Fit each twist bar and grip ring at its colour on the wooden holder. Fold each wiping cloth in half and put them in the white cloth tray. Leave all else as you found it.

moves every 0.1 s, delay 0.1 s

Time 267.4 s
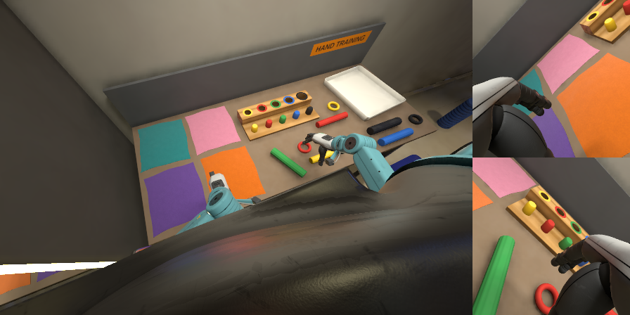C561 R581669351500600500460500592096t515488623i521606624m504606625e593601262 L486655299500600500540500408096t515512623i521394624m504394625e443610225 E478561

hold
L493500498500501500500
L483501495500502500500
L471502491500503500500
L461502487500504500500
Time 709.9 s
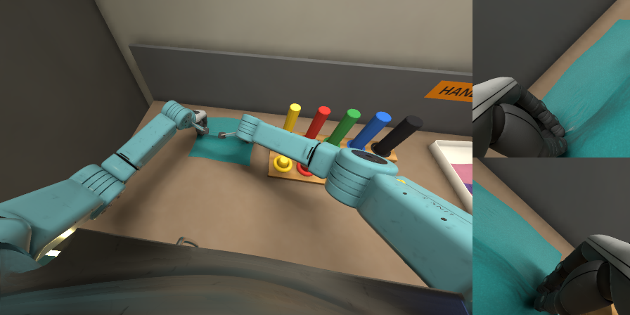C558 R509645364501600505519495598000t515538626i521552626m504552626e556577288 L462646374501600502482502402000t516462623i520447625m504446624e422594286 E509557

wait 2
R500500501t501512496i500493497m500498498
Rt501499498i501507501m500508499
Rt500486499i501517501m500518500
Rt500481499i500519500m500522500
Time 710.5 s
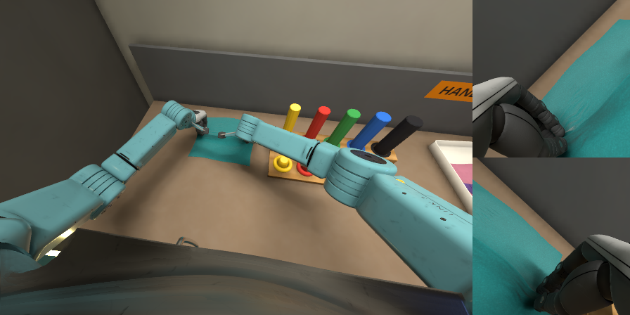C558 R509645364501600505518495598000t515537626i521551626m504553626e555577288 L462646374501600502482502402000t516462623i520447625m504446624e422594286 E509557

Rt500482500i500520499
Ri500512498
hold
Rt500499500
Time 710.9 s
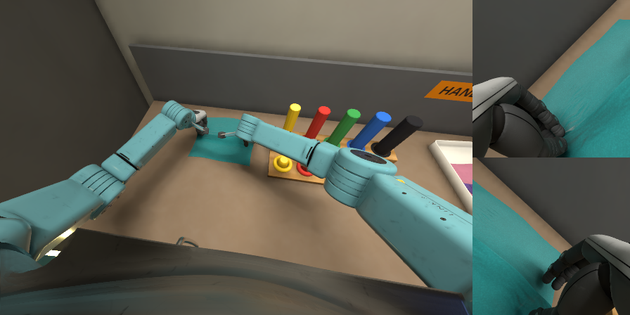C558 R509644364501600505518495598040t515519625i521573626m504575626e555577289 L462646374501600502482502402000t516462623i520447625m504446624e422594286 E509557

hold
hold
R500500501
R501500502
R501500504
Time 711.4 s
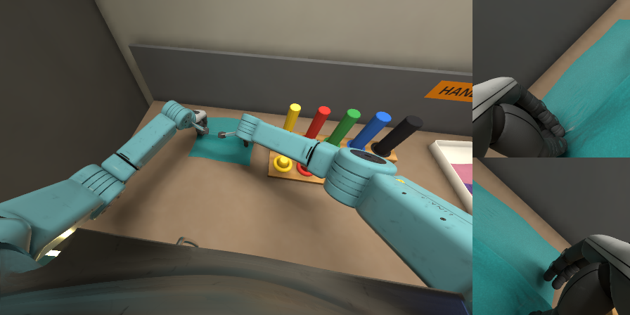C558 R509645364501600505518495598042t515518625i521575625m504575626e555577289 L462646374501600502482502402000t516462623i520447625m504446624e422594286 E509557

R501500505
R500499504
R501499503
R500500503
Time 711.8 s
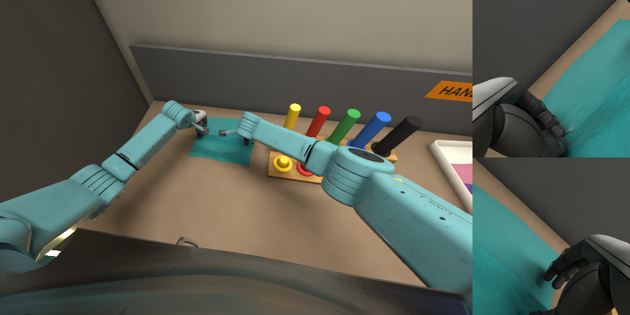C558 R510644366501600505519495598042t515518625i521575625m504575626e554577289 L462646374501600502482502402000t516462623i520447625m504446624e422594286 E509557

R500500503
R500500502
hold
hold
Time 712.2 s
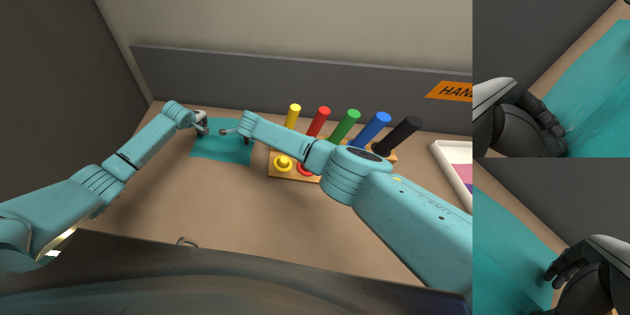C558 R510644367501600505518495598042t515518625i521575625m504575626e553576289 L462646374501600502482502402000t516462623i520447625m504446624e422594286 E509557

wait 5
R500501501499500500500t500506500i500496500m500495500
R500503501498500501500
R500504500497500501500i500496500
R499505500497500501500t500504499m500498499
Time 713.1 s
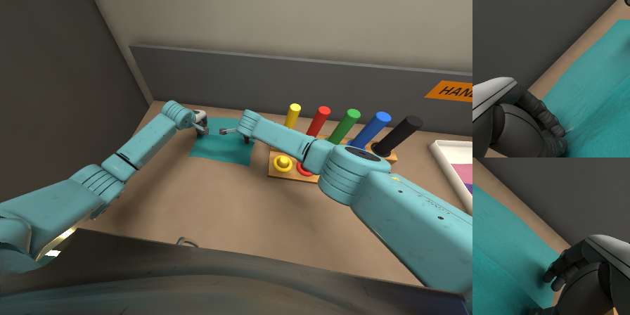C558 R510645367501600504519496598035t515522625i521572625m504572626e552576289 L462646374501600502482502402000t516462623i520447625m504446624e422594286 E509557

R499505501497500501500t501509498i499494499m500497499
R500506501496500501500t500499500i500499500m500499500
R500505500496500500500t500498500
R500504500497500500500
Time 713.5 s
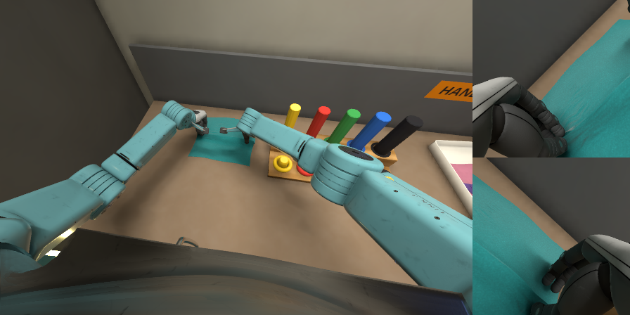C558 R510647367499600499519501598025t516528623i521568625m504569625e548575289 L462646374501600502482502402000t516462623i520447625m504446624e422594286 E509557

R500503501498500501500m500501500
R499503501
R500502500499500500500
hold
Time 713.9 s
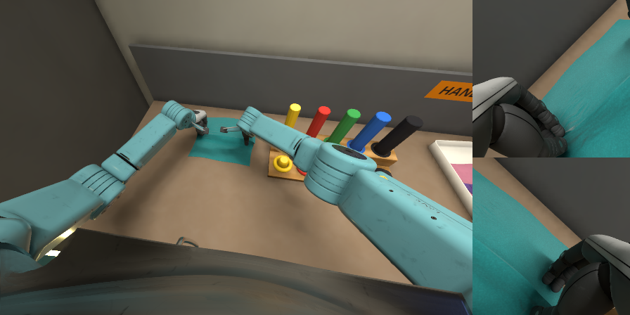C558 R509649367499600495519505598030t515524624i521570625m504570625e545574289 L462646374501600502482502402000t516462623i520447625m504446624e422594286 E509557

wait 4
R500501500
R500502500
hold
R500501500
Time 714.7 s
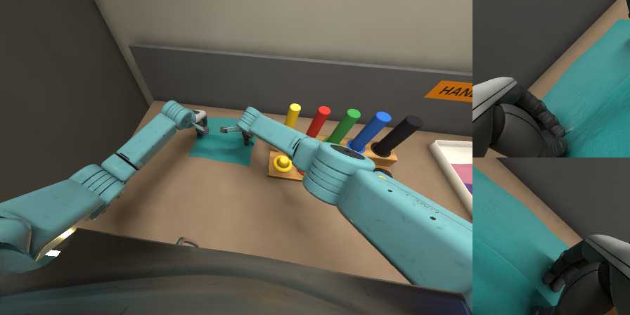C558 R509649367499600495518506598030t515524624i521570625m504570625e544574289 L462646374501600502482502402000t516462623i520447625m504446624e422594286 E509557

R500501500
R500502500
R500502500
hold
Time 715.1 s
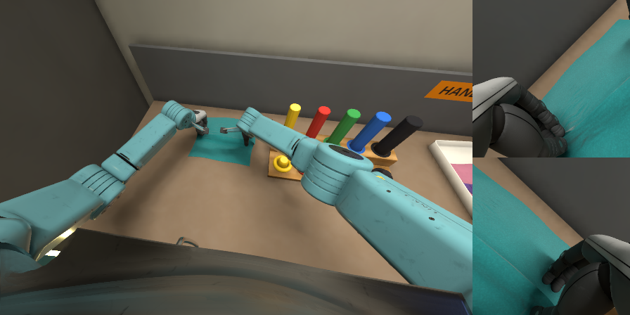C558 R509650367499600495518506598030t515524624i521570625m504570625e543574288 L462646374501600502482502402000t516462623i520447625m504446624e422594286 E509557

R500502499
hold
hold
hold
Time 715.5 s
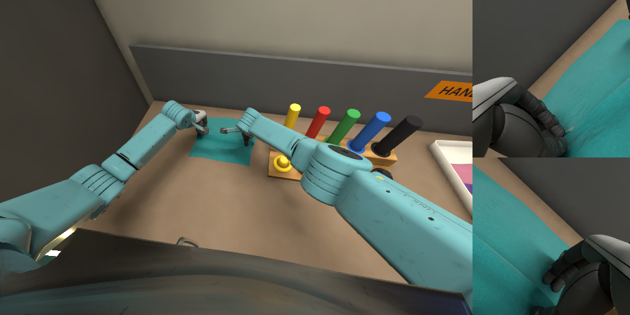C558 R509650367499600495518505598030t515524624i521569625m504570625e543574289 L462646374501600502482502402000t516462623i520447625m504446624e422594286 E509557

Rt500504500i500496500m500496500
hold
Rm500496500
R500502499t500503500i500495500m500495500
Ri500495500m500496500
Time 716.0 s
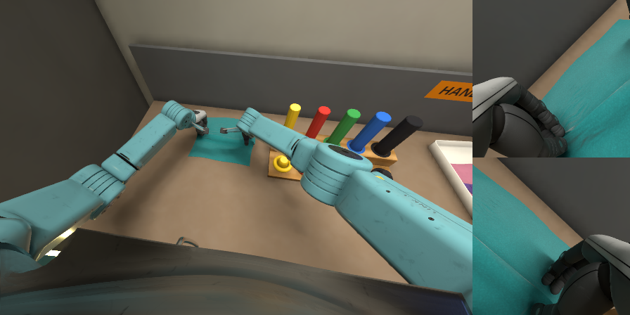C558 R509650367499600495518505598024t515528624i521568625m504566625e543574288 L462646374501600502482502402000t516462623i520447625m504446624e422594286 E509557

Rt500503501i500494500m500495500
R500502498i500499499
R500501498t500503500i500499499
Rt500503499i500494499m500499500
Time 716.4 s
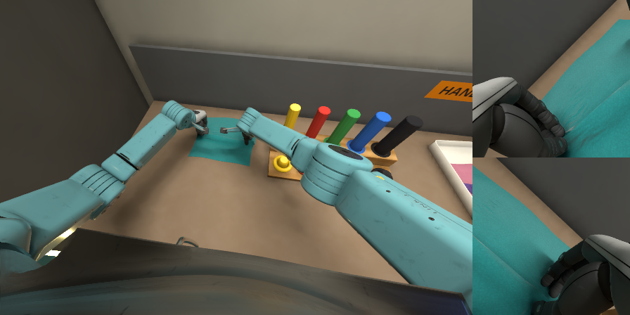C558 R509650367499600495518505598018t515531625i521567626m504561625e543574288 L462646374501600502482502402000t516462623i520447625m504446624e422594286 E509557

R500501499t500507498i499491499m500498499
R500501500t500507498i499490498m500497499
R500502500t500506498
Rt500504499i500495499m500498500
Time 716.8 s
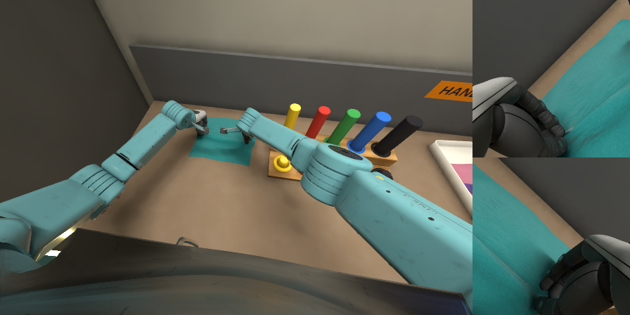C558 R509650367499600495518505598007t516537623i521559624m504559624e543574288 L462646374501600502482502402000t516462623i520447625m504446624e422594286 E509557

hold
Rm500498500
Rt500502500
Rt500500501i500501500
R500502500t500499500
Rt500499500i500501501
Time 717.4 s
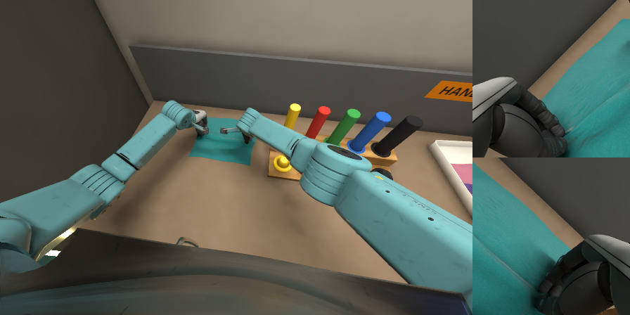C558 R509650367499600495518506598003t516538623i521555624m504558624e543574288 L462646374501600502482502402000t516462623i520447625m504446624e422594286 E509557

R500501499t500498500i500501501
R500501500m500500501
R500502501t500498501i500502501
R501502502
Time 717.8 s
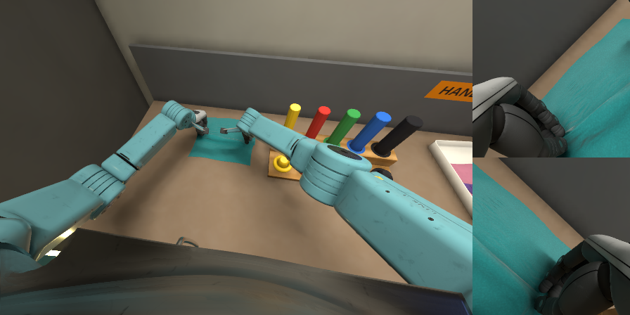C558 R509650367499600495518505598005t516536623i521556624m504557624e542574288 L462646374501600502482502402000t516462623i520447625m504446624e422594286 E509557

R501501503
R501501503
R501502503i500502501m500500501
R501502503
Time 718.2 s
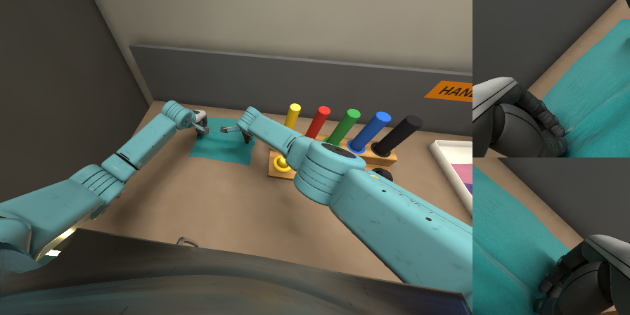C558 R509650368499600494518506598007t515534624i521556625m504556625e539572288 L462646374501600502482502402000t516462623i520447625m504446624e422594286 E509557

R501501502
Rt500503499i501501500
R502501501m500501500
hold
